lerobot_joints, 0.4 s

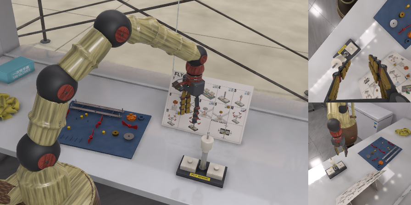R joints 30 22 23 77 0 57 10, 593 -329 264, 0 -1 -100, 65 76 -1, 63. Torso joints 261. Base. Camera -560 -587 1094, 78 29 -55, 37 -93 4
{"j1.pos": 30.3, "j2.pos": 22.3, "j3.pos": 22.5, "j4.pos": 77.1, "j5.pos": -0.4, "j6.pos": 57.4, "j7.pos": 10.4, "grip.pos": 48, "t1.pos": 260.8, "forward.pos": 0.0, "left.pos": 0.0, "turn_left.pos": 0.0}

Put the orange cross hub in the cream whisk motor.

{"j1.pos": 21.9, "j2.pos": 23.8, "j3.pos": 23.9, "j4.pos": 77.3, "j5.pos": 0.0, "j6.pos": 54.3, "j7.pos": 19.5, "grip.pos": 48, "t1.pos": 260.8, "forward.pos": -0.1, "left.pos": -0.1, "turn_left.pos": 0.0}
